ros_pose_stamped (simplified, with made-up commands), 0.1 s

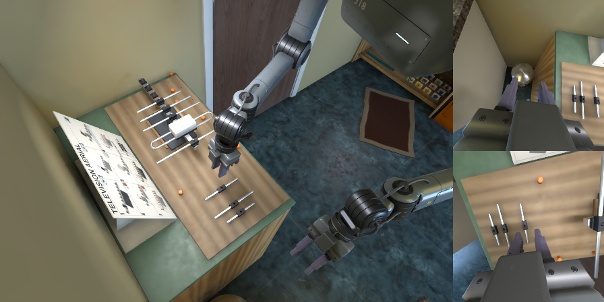R 445 -42 139, 16 4 -99, 21 -98 0, 27. L 371 317 207, 63 11 -77, 17 -99 0, 44. Base. Camera 642 371 967, -25 -48 -84, -91 42 4
right_pose: {position: {x: 0.4446, y: -0.0417, z: 0.1387}, orientation: {x: -0.991, y: -0.107, z: -0.084, w: 0.009}}
right_gripper: {position: 0.0269}
left_pose: {position: {x: 0.3709, y: 0.3171, z: 0.2066}, orientation: {x: -0.937, y: -0.080, z: -0.340, w: 0.030}}
left_gripper: {position: 0.0435}
base: {forward: 0.0000, left: 0.0000, turn_left: 0.000}

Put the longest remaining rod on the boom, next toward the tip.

right_pose: {position: {x: 0.4342, y: 0.0088, z: 0.1206}, orientation: {x: -0.990, y: -0.108, z: -0.092, w: 0.010}}
left_pose: {position: {x: 0.3710, y: 0.3170, z: 0.2067}, orientation: {x: -0.936, y: -0.080, z: -0.340, w: 0.029}}
base: {forward: 0.0001, left: -0.0001, turn_left: 0.000}
